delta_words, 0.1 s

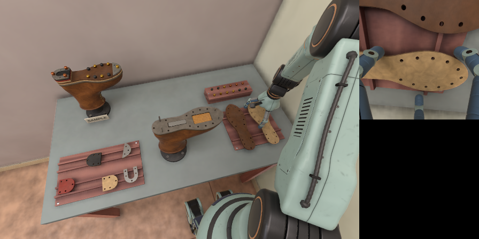R 390 718 451, -1 100 -1, 14 1 99, 124, tips 0 -70 146, 60 35 146, -61 35 147. Base. Head -14 60. Camera 747, 0 86 50, 100 0 0

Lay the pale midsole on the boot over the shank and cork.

R down 8 tipaway 0 open 1t500500500i500500500m500500500 B500500500
